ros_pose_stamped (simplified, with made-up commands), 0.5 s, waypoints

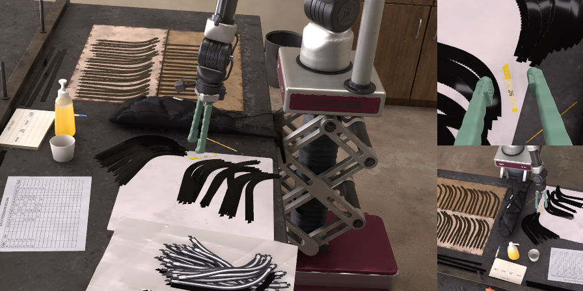R 399 287 51, 12 4 -99, 38 -93 1, 45. Camera 400 1936 1037, -3 -86 -52, -100 -1 7
pose: {position: {x: 0.3987, y: 0.2871, z: 0.0509}, orientation: {x: -0.979, y: -0.192, z: -0.065, w: 0.009}}
gripper: {position: 0.0449}

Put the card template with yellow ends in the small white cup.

pose: {position: {x: 0.3971, y: 0.2879, z: 0.0430}, orientation: {x: -0.981, y: -0.186, z: -0.058, w: 0.010}}
